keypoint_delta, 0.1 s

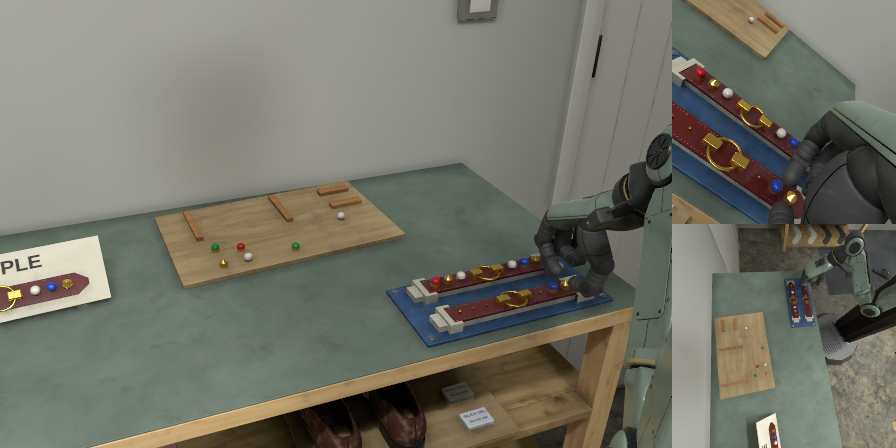R 319 500 746, 0 100 0, -35 0 94, 8, tips 22 37 129, 24 76 131, 8 52 90, -13 49 80. Base. Camera 1393, 0 48 88, 100 1 0

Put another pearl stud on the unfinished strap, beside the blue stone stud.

R494495506498500504501500495t500499500i500500500m500500500r500500500 B500500500
